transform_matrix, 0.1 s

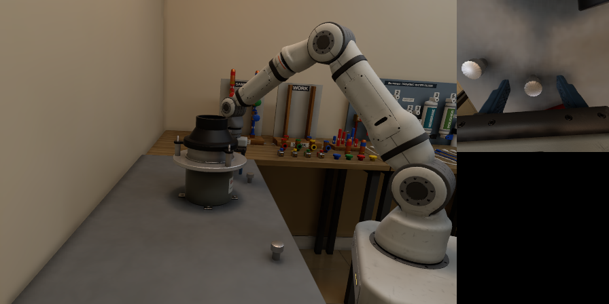R 596 -214 850, 0 0 -100, 98 22 0, 72. Camera 268 748 1175, 32 -91 -25, -94 -34 6
matrix: -0.221 0.975 0.003 0.596 0.975 0.221 0.000 -0.214 0.000 0.003 -1.000 0.850; gripper: 0.072

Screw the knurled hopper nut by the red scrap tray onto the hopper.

matrix: -0.221 0.975 0.003 0.596 0.975 0.221 0.000 -0.214 -0.001 0.003 -1.000 0.850; gripper: 0.037
